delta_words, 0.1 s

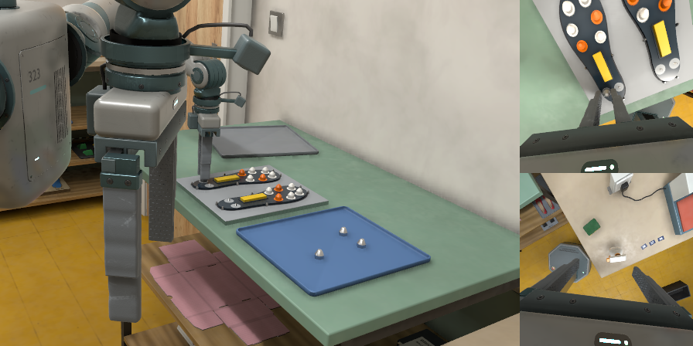R -85 274 471, 0 100 0, -5 0 -100, 128. L -108 553 1432, -1 100 0, 27 0 -96, 24. Base. Camera 595, 2 36 93, 100 -7 0

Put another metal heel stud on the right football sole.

R left 1 L right 36 up 20 near 26 ccw 15 B500500500
